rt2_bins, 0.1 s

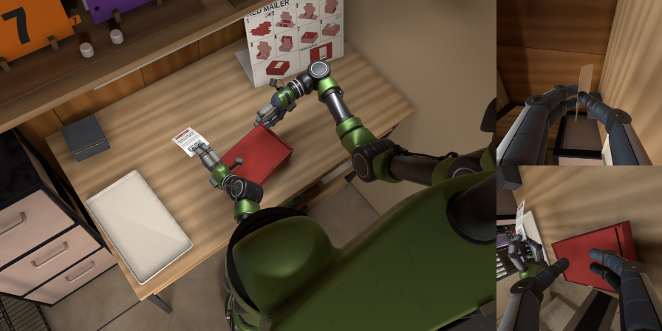R 594 -46 982, -9 61 -79, 12 -78 -62, 29, tips 0 -24 146, 12 23 147, -12 23 147. L 574 183 972, 95 32 0, -1 0 -100, 0, tips 0 5 145, 12 -8 146, -12 -8 146. Base. Camera 20 336 2094, 36 -23 -90, -38 -92 8

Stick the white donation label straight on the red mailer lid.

0 127 129 127 128 128 128 195 128 128 128 128 128 128 128 128 128 120 111 127 128 128 131 255 128 128 128 128 128 128 128 128 128 128 128 128
